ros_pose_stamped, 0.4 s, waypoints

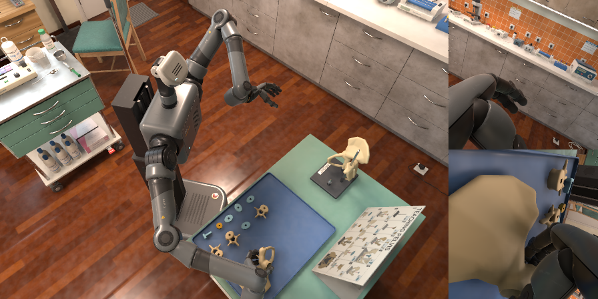R 531 -418 64, 57 62 -54, -82 44 -36, 44, tips 17 8 124, 25 66 125, 6 72 124, -16 80 121. L 457 240 354, 86 2 -51, 3 -100 0, 72, tips 17 -2 123, 28 -91 124, 6 -90 125, -17 -91 121. Base. Camera 497 -776 1389, -16 55 -82, 97 24 -3
right_pose: {position: {x: 0.5309, y: -0.4177, z: 0.0637}, orientation: {x: -0.521, y: 0.707, z: 0.093, w: 0.469}}
right_gripper: {position: 0.0445}
right_thumb: {thumb_x: 0.0172, thumb_y: 0.0080, thumb_z: 0.1238}
right_index: {index_x: 0.0252, index_y: 0.0658, index_z: 0.1246}
right_middle: {middle_x: 0.0056, middle_y: 0.0723, middle_z: 0.1244}
right_ring: {ring_x: -0.0156, ring_y: 0.0803, ring_z: 0.1205}
left_pose: {position: {x: 0.4572, y: 0.2401, z: 0.3543}, orientation: {x: -0.869, y: -0.014, z: -0.495, w: 0.006}}
left_gripper: {position: 0.0718}
left_thumb: {thumb_x: 0.0170, thumb_y: -0.0024, thumb_z: 0.1235}
left_index: {index_x: 0.0276, index_y: -0.0910, index_z: 0.1243}
left_middle: {middle_x: 0.0056, middle_y: -0.0904, middle_z: 0.1250}
left_ring: {ring_x: -0.0165, ring_y: -0.0911, ring_z: 0.1209}
base: {forward: 0.0000, left: 0.0000, turn_left: 0.000}

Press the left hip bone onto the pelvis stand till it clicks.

right_pose: {position: {x: 0.5302, y: -0.4188, z: 0.1178}, orientation: {x: -0.533, y: 0.684, z: 0.083, w: 0.491}}
right_gripper: {position: 0.0298}
right_thumb: {thumb_x: 0.0199, thumb_y: 0.0474, thumb_z: 0.1148}
right_index: {index_x: 0.0233, index_y: 0.0440, index_z: 0.1166}
right_middle: {middle_x: 0.0056, middle_y: 0.0594, middle_z: 0.1204}
right_ring: {ring_x: -0.0158, ring_y: 0.0764, ring_z: 0.1201}
left_pose: {position: {x: 0.4567, y: 0.2404, z: 0.3545}, orientation: {x: -0.869, y: -0.014, z: -0.495, w: 0.006}}
left_gripper: {position: 0.0719}
left_thumb: {thumb_x: 0.0169, thumb_y: -0.0026, thumb_z: 0.1235}
left_index: {index_x: 0.0274, index_y: -0.0911, index_z: 0.1243}
left_middle: {middle_x: 0.0056, middle_y: -0.0906, middle_z: 0.1250}
left_ring: {ring_x: -0.0170, ring_y: -0.0909, ring_z: 0.1209}
